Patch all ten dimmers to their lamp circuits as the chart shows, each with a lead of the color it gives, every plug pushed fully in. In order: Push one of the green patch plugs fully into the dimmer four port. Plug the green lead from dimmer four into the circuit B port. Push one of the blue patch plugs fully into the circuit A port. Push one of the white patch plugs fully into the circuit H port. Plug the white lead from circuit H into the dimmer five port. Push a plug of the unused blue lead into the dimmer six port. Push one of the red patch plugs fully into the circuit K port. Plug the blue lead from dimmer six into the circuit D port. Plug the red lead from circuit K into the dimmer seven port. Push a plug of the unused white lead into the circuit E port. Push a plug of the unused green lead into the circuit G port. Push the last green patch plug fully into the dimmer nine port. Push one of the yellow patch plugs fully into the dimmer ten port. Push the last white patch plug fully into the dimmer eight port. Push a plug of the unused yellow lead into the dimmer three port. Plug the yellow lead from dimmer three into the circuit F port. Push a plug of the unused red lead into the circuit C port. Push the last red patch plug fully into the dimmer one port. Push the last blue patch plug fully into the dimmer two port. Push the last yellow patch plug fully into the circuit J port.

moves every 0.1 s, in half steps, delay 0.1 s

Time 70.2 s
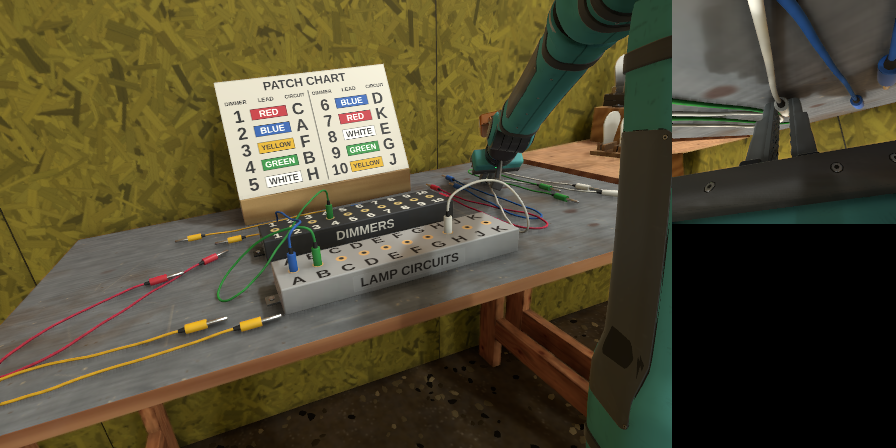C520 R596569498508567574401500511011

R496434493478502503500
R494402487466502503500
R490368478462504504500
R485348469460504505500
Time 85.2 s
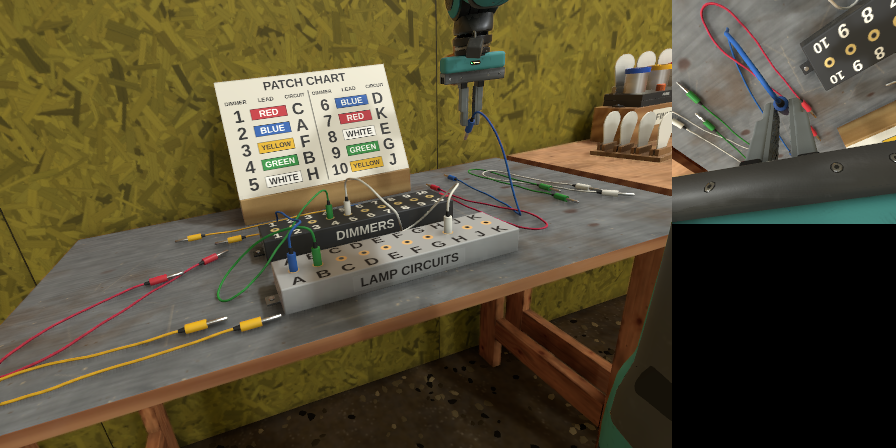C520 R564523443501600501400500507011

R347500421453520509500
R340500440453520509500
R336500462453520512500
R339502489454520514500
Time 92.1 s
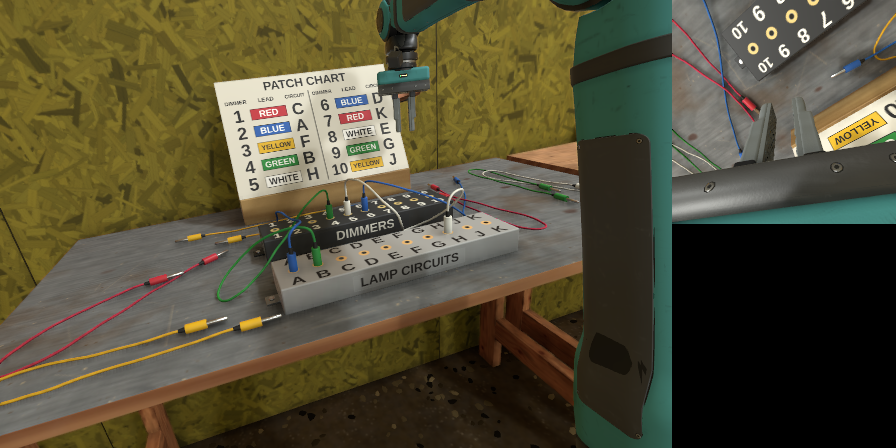C520 R539526469499599490400500508018

R593580582546472501500
R582600573547470502500
R566614557545472504500
R549612542541476504500
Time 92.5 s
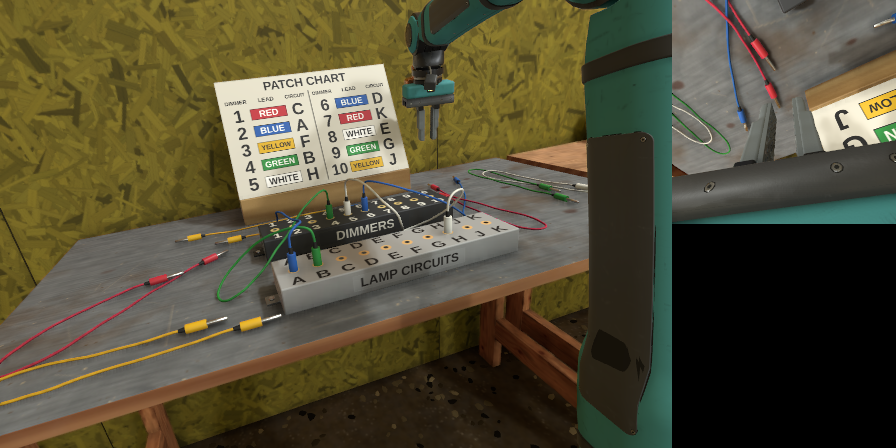C520 R554536483499599513400500492018

R534592526534482504500
R520566516524488503500
R512538507
hold
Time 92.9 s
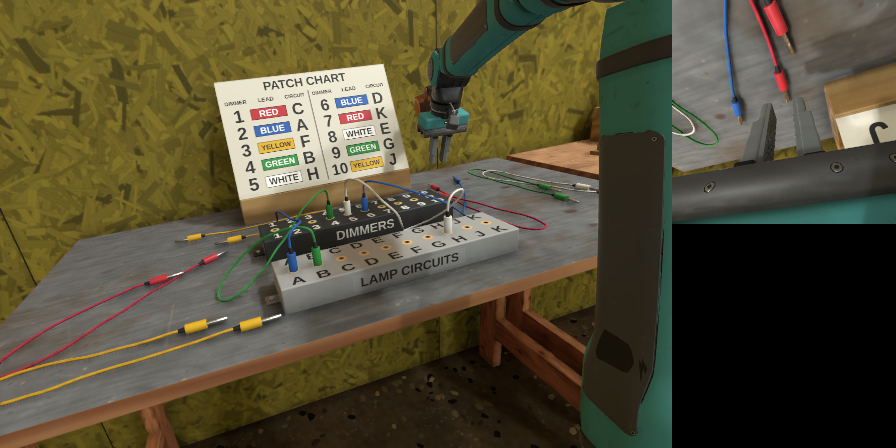C520 R561552489494595531402501480018

hold
hold
hold
R498502501508500502510
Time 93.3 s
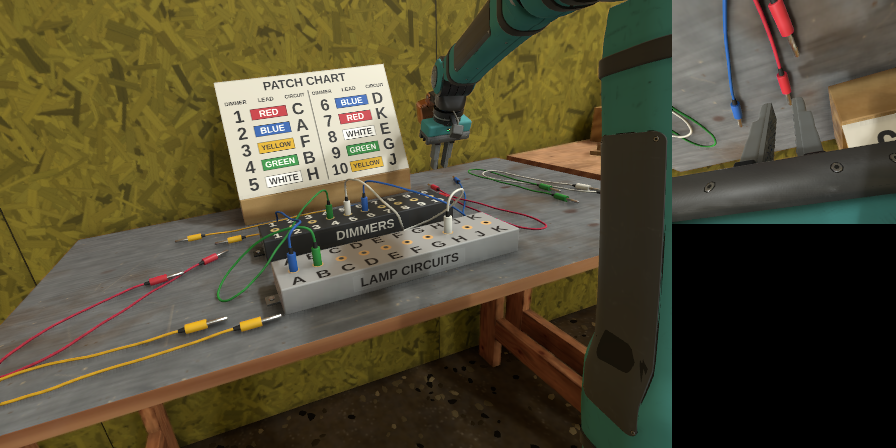C520 R562554490494594534402501480018

R498508504515500504500
R497520509533498510500
R496530515547498512500
R495542518557498513500
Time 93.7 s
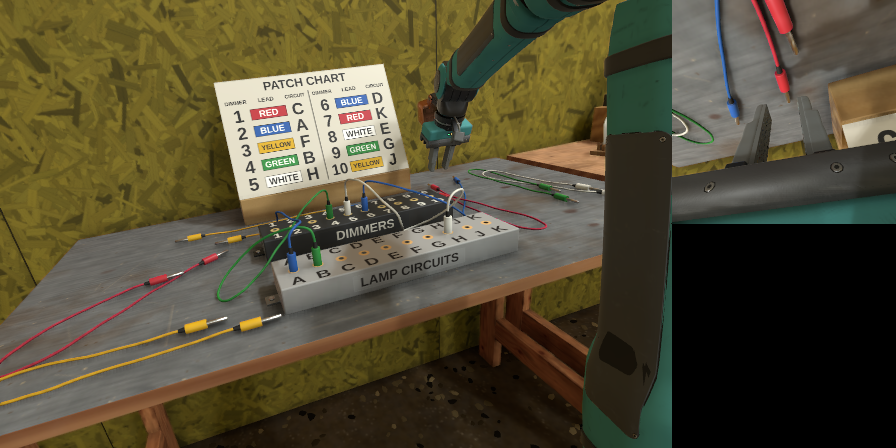C520 R561556491491590542402500479028

R495546518561498512500
R499548513555500511500
R501548509544502509500
R505542504529502505500
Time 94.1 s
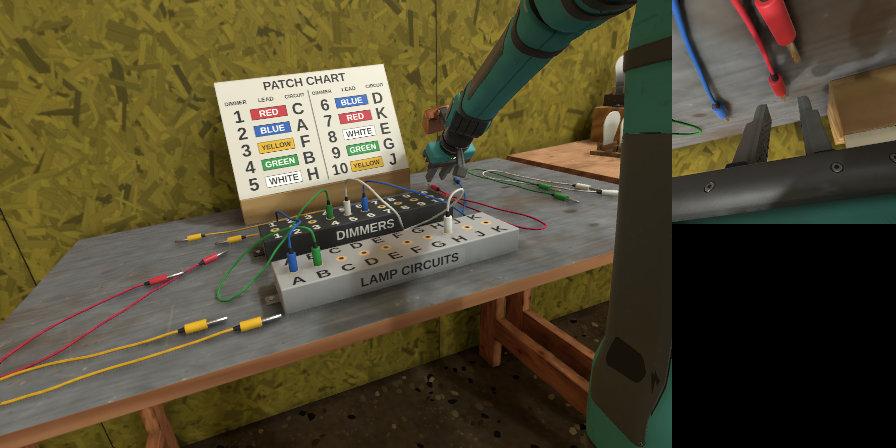C520 R560564494484572567403499477028

R504532499518502502500
R503522498
hold
hold
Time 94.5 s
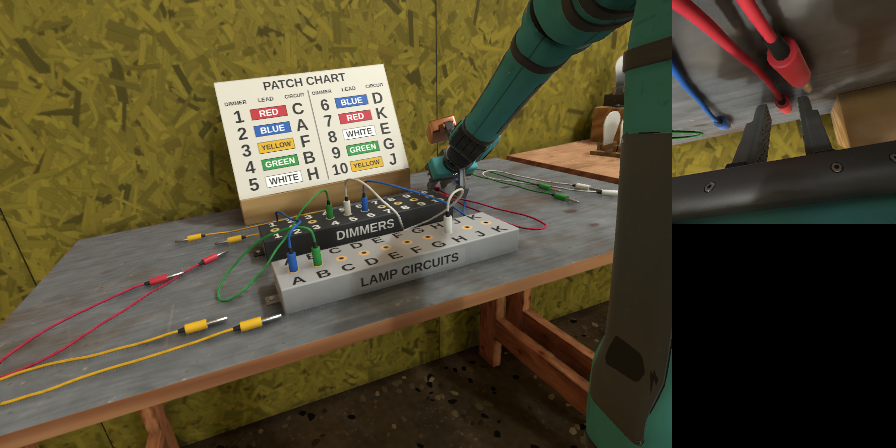C520 R561569494483564575402500478028

hold
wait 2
R499496498500500500472
hold
hold
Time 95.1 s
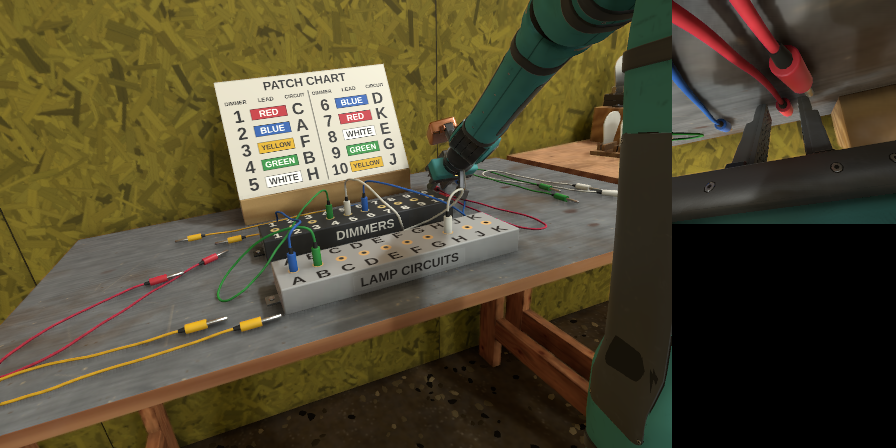C520 R561569494483564575402500478022

hold
hold
hold
R498486497496500498500
R498468497489498498500
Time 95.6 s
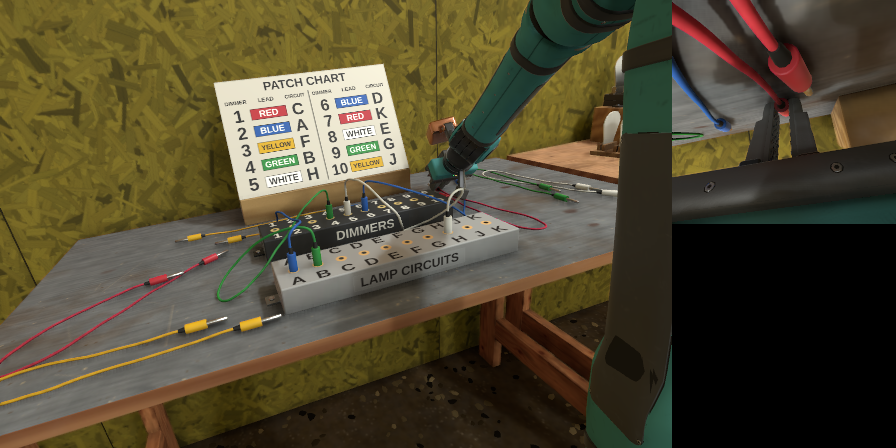C520 R561569494483564575402500478012

R497438492478490495500
R499410488467482490500
R500382478460466486500
R503366469456452481500
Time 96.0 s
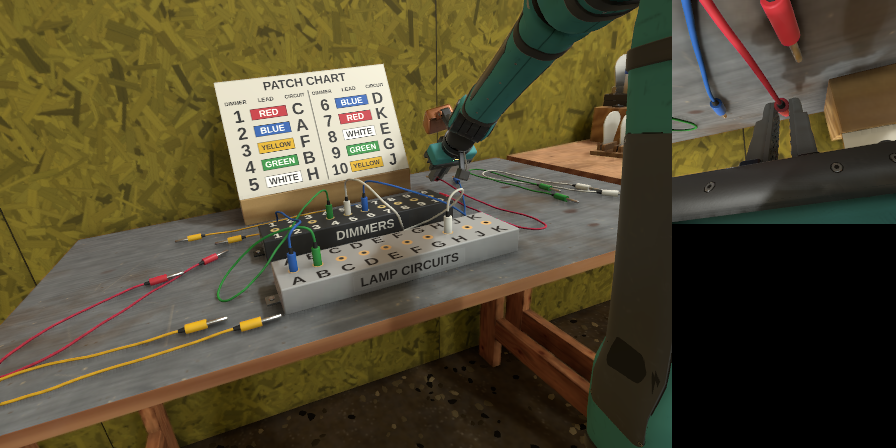C520 R560560494481573566404500472012

R503362462458440480500
R504366455460434479500
R500380445463428477500
R498394432465424473500
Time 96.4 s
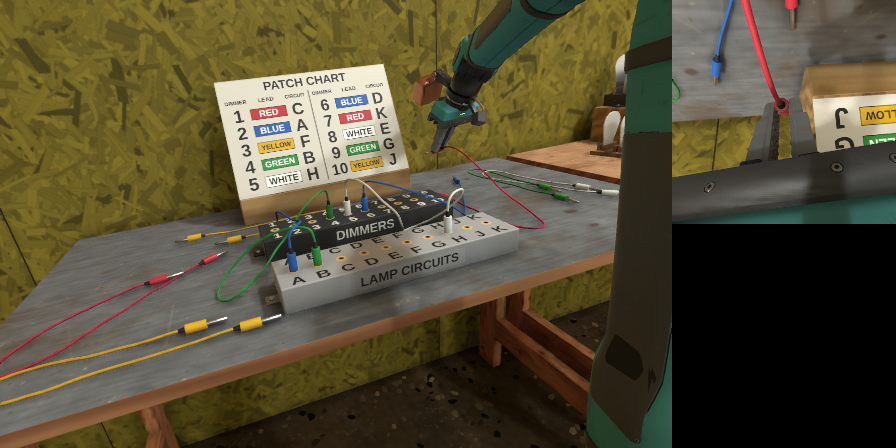C520 R561540488474588540417501445012

R496412418470422469500
R496430407474422467500
R496446392476422463500
R497462380479422461500
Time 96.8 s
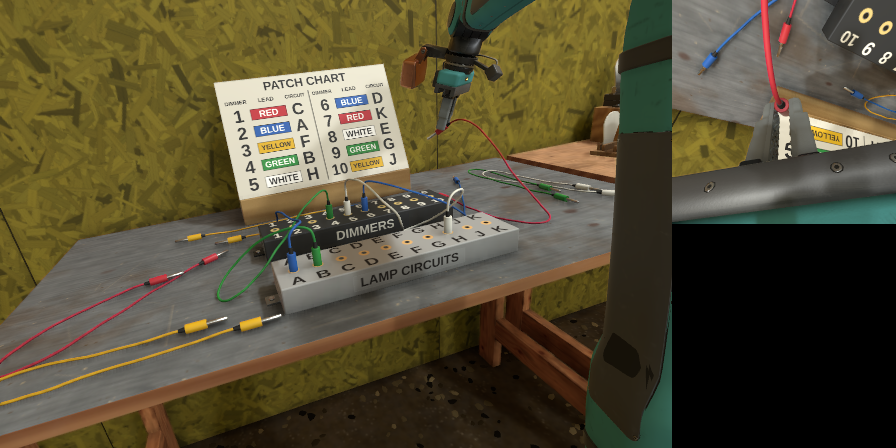C520 R561527476479596516446502416012

R498476370482422459500
R497488361487422458500
R497494358491422458500
R496498356496422457500
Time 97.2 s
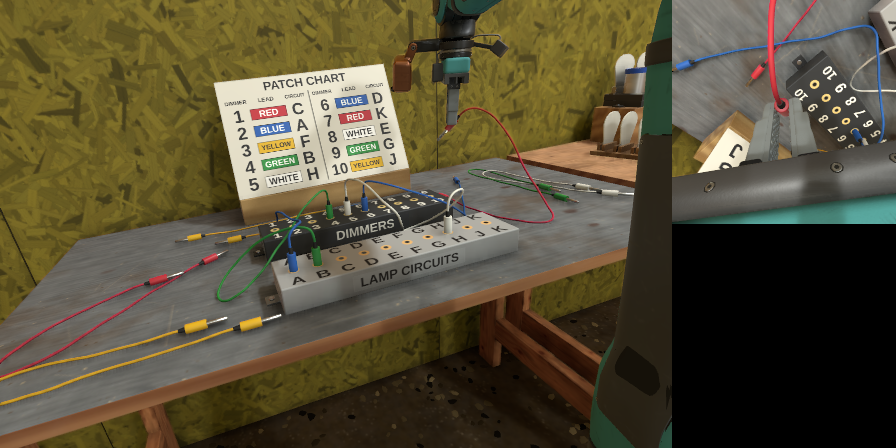C520 R561523457498600502485502401012

R498498355501422458500
R499500357506424458500
R500500359511424459500
R498504362516424458500
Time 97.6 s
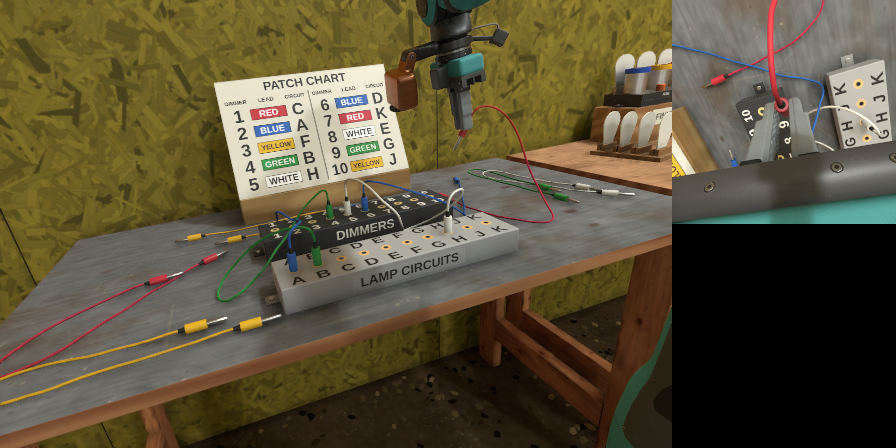C520 R560523434520598507527501404012

R498510367520422461500
R498520374523422463500
R499534393527426468500
R499550415527430472500
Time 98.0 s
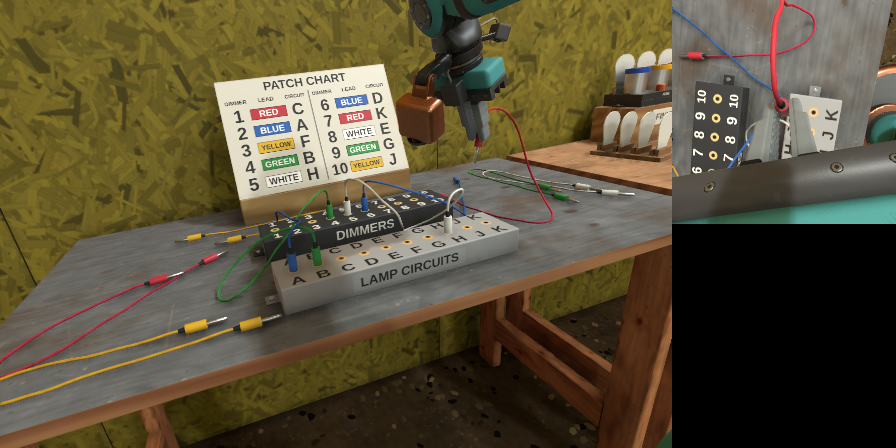C520 R560525414533590528564501423011

R499572443526436478500
R498590465527440482500
R500594481521454488500
R498588489516466492500
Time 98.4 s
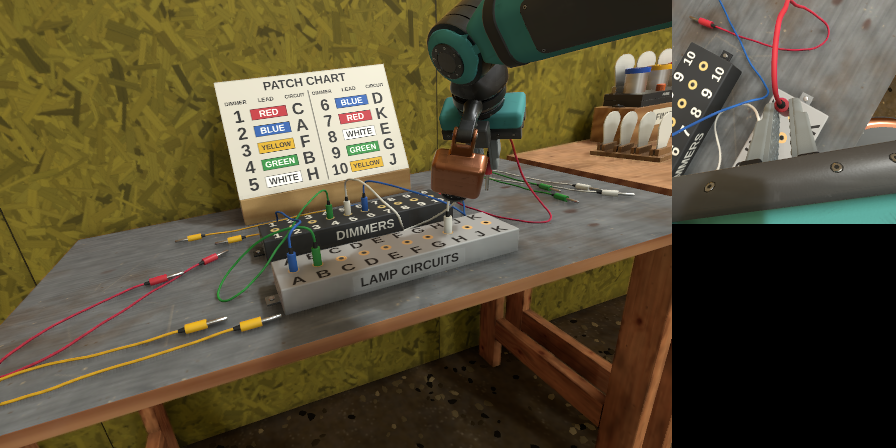C520 R560536405530580552587500450011

R499566496
R499546498
hold
R500510500
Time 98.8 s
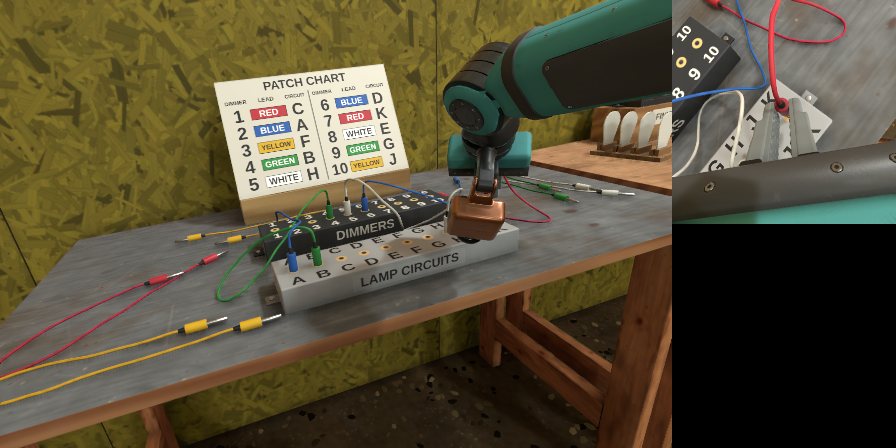C520 R560547404526576560592500460011

hold
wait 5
R501500502
hold
hold
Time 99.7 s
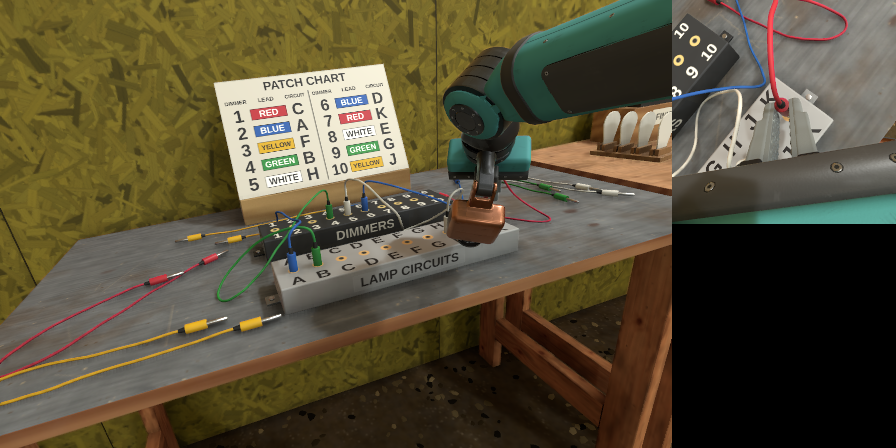C520 R560548404526576559592500460011

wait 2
R500500500
R500504500
R501506502
R503508501
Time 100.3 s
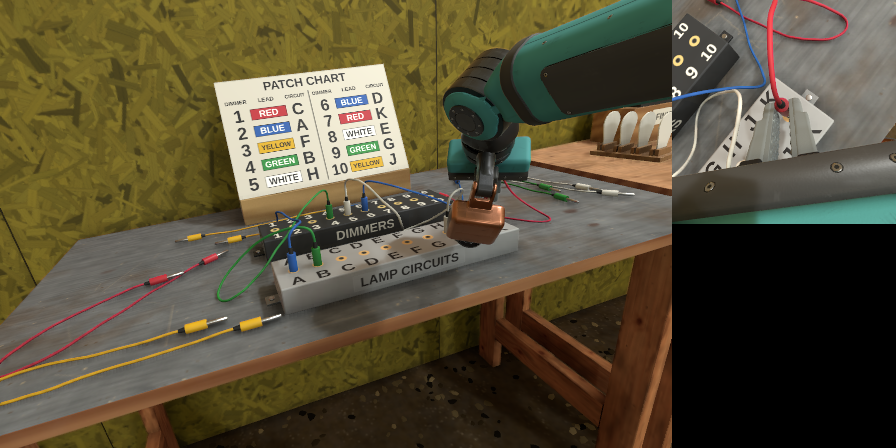C520 R560548405526576559592500460011

R502510499
R502512499
R500512500
R500514500
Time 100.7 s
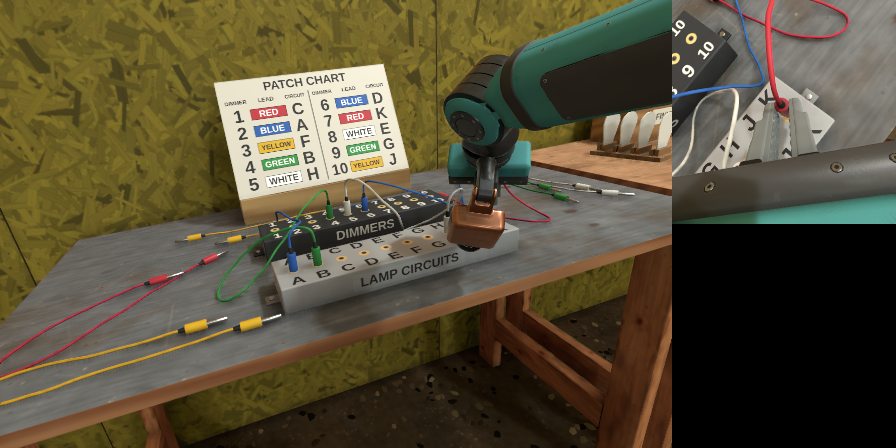C520 R560550404526576560592500460011

R500514500
R500514500
R500512500
R500514500
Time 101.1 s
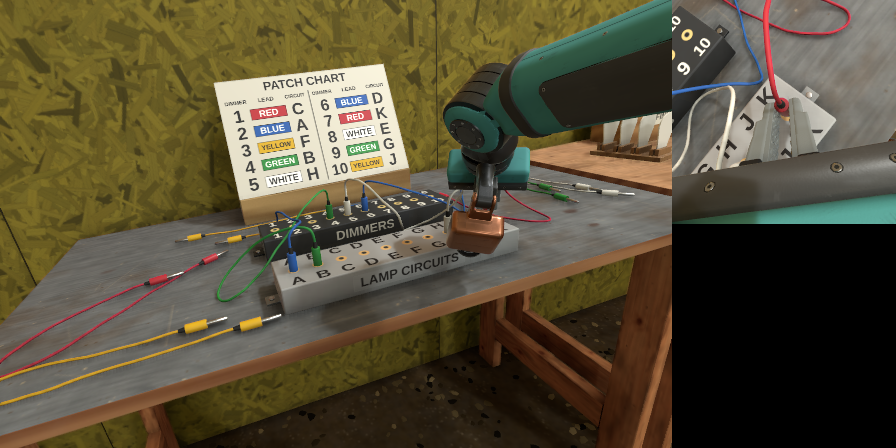C520 R560552405526576560592500460012

R501516502
R503516501
R503516501
R501516502
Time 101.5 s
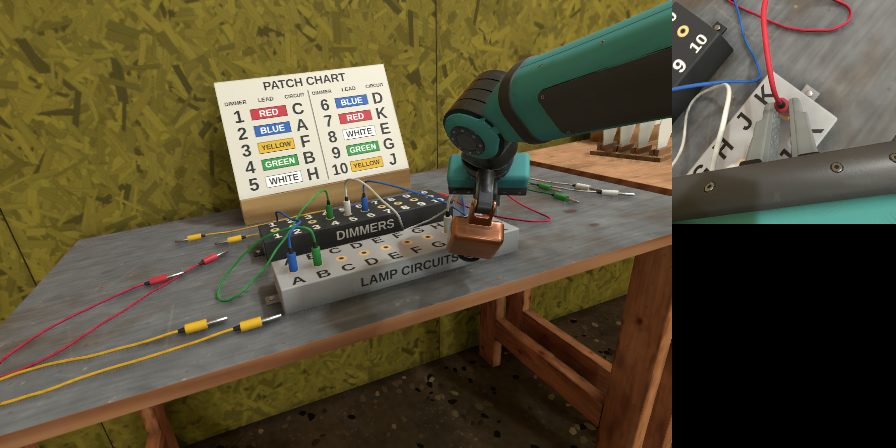C520 R560554404526576560592500460012

R501518502
R501520502499500498500
R501520502
R501520502
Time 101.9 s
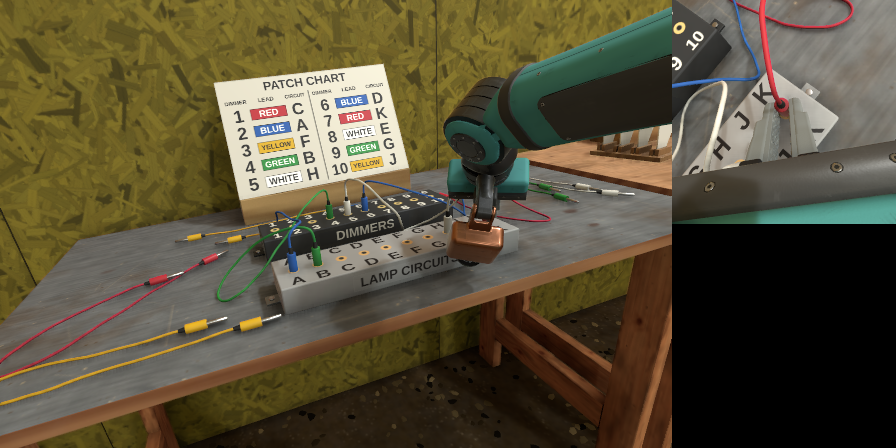C520 R560556404526576560592500460012

R502520503
R502522503
R502524503
hold
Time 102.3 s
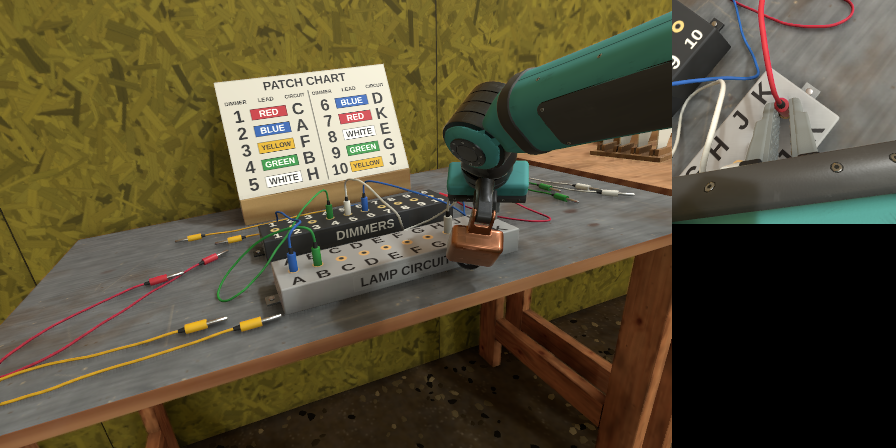C520 R560557404526575561592500460012

R501500502498500501500
hold
hold
hold
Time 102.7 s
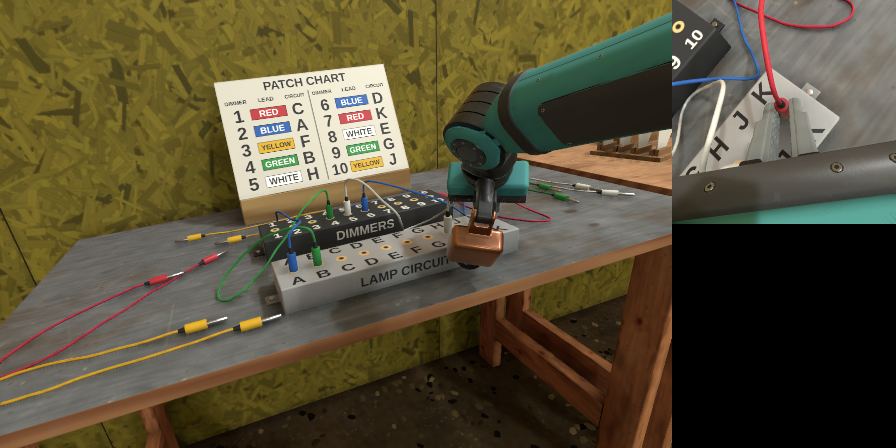C520 R560557405526575560592500460012

hold
hold
R501500502498500501510
R501500502498500501506
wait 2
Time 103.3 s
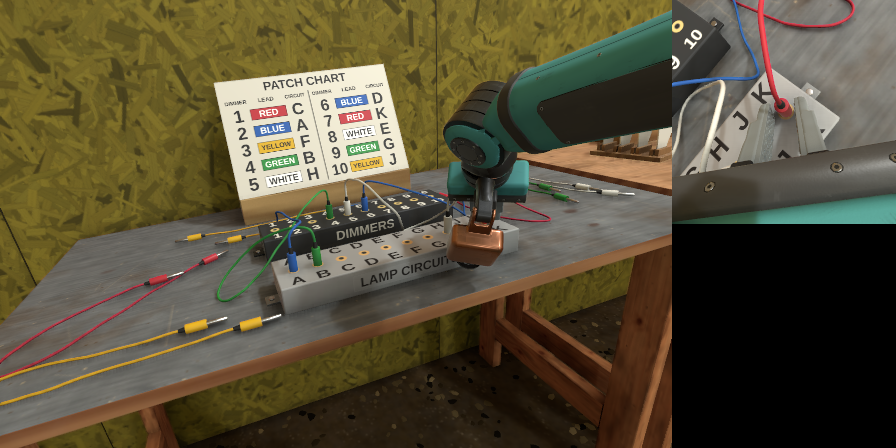C520 R560557405526576560592500460018

R501496497
R497486492
R496468486498502501500
R492438481492506503500
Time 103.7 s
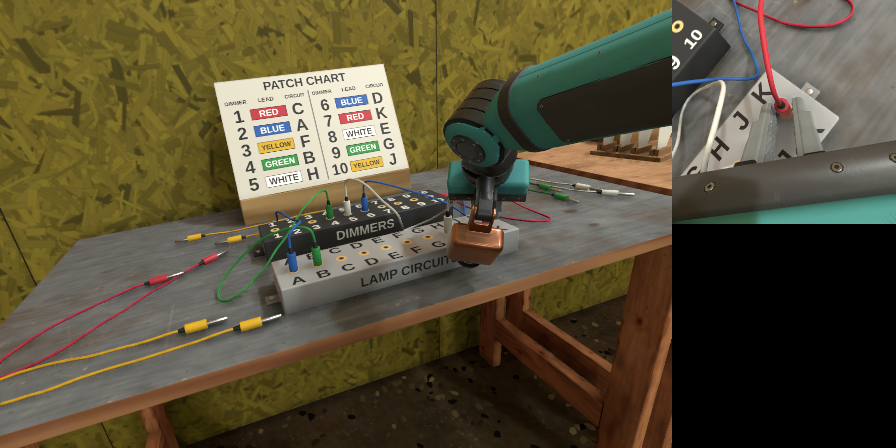C520 R560556404526576560592500460018

R492410484483510507500
R494390494473518513500
R499384510464526519500
R504394531462538523500
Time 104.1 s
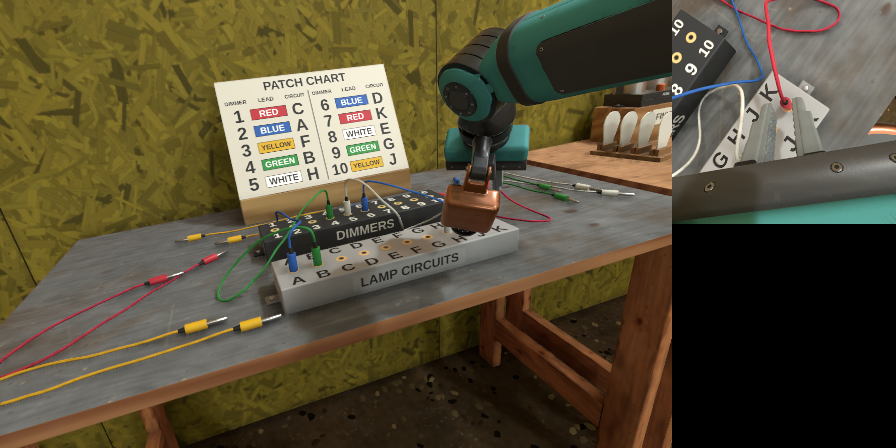C520 R559543402526582551589500455018

R509410554465548523500
R516432578468560524500
R521450601472570523500
R525468618479580523500
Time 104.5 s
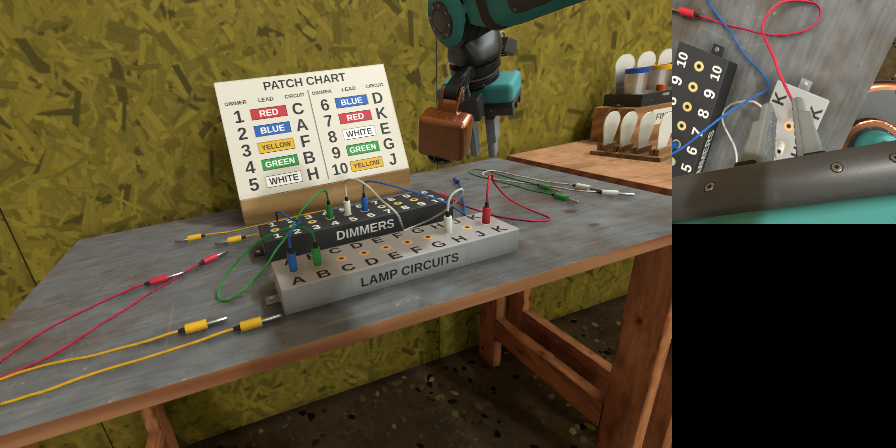C520 R560529410524593528575500434018

R527482628483586521500
R529492632489588519500
R529496632492588520500
R529498632496588519500
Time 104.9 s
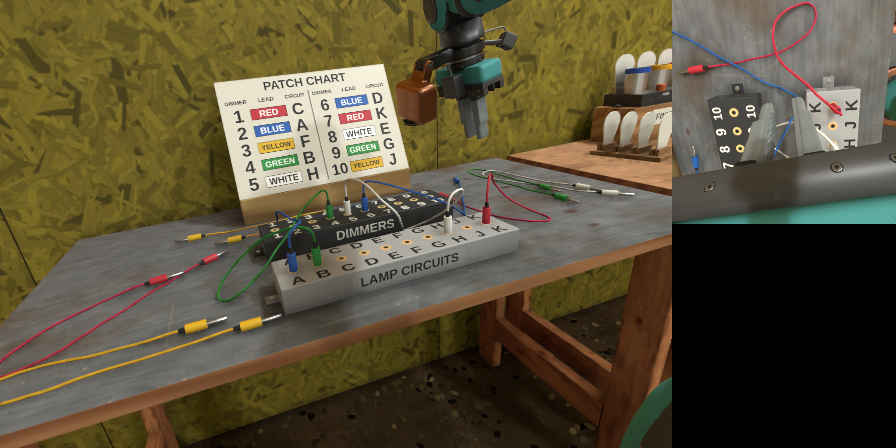C520 R564526430521597508538499407018

R529500632496586519500
R528502633499586520500
R527502635502586521500
R528500633505586518500
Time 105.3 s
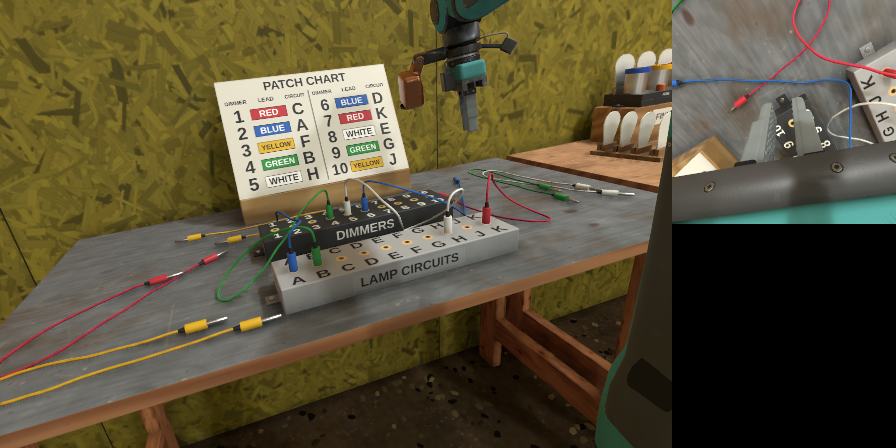C520 R568526451511599498491499400018

R528500633508586519500
R526502629511586517500
R526508627513586516500
R523518622515588516500
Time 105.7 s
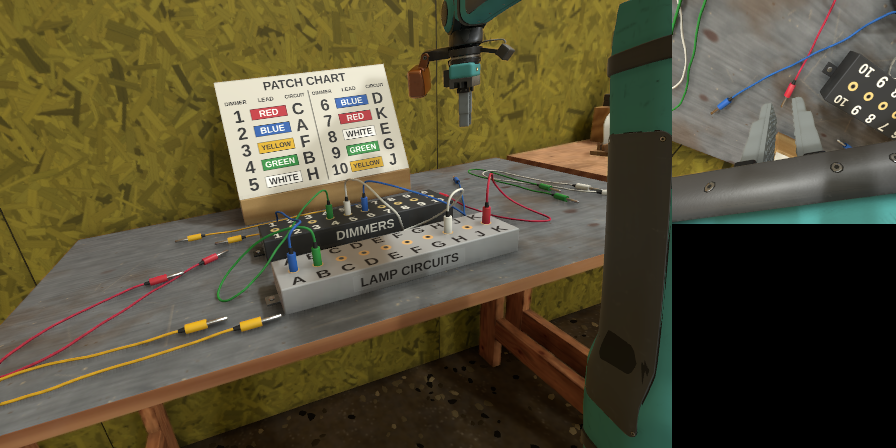C520 R572527472500600499447499415018

R523530614517588515500
R519546605522588515500
R520562595525586512500
R516580583527584508500
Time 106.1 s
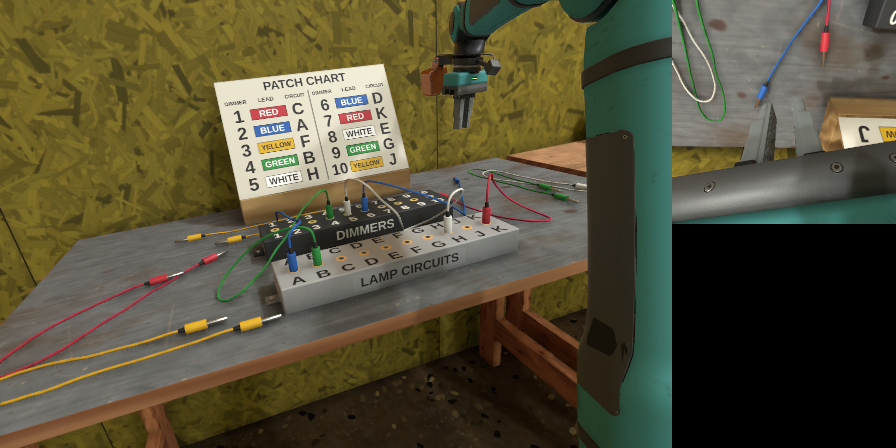C520 R576532491493599509414499449018

R513594570528582506500
R510600556528576503500
R506596542527566501500
R504578528522550500500
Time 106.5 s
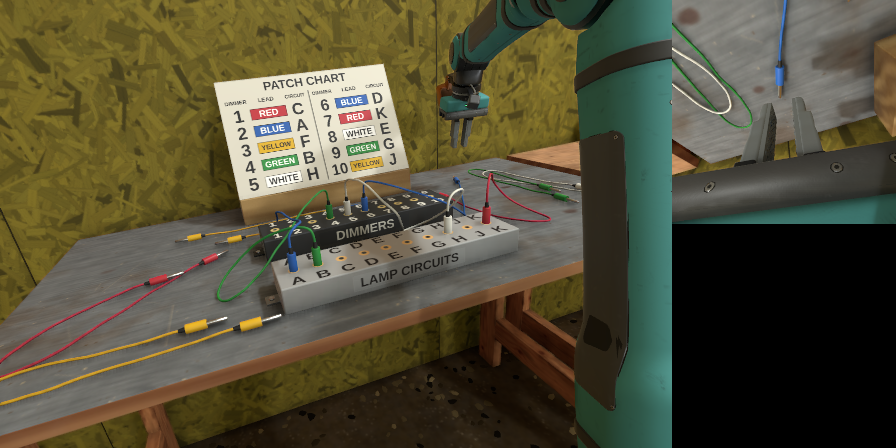C520 R578547502497597525400500491018

R501556516516534499500
R500530507509520499500
hold
hold
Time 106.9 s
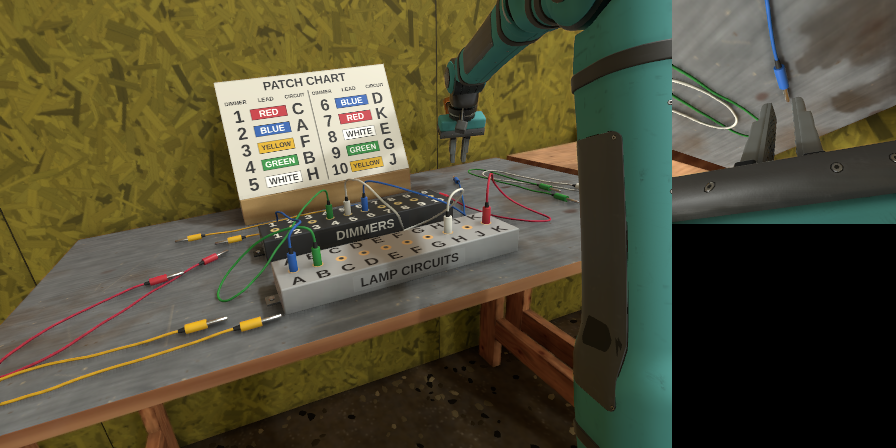C520 R579556505503594533401499511018

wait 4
R499496496
hold
hold
hold
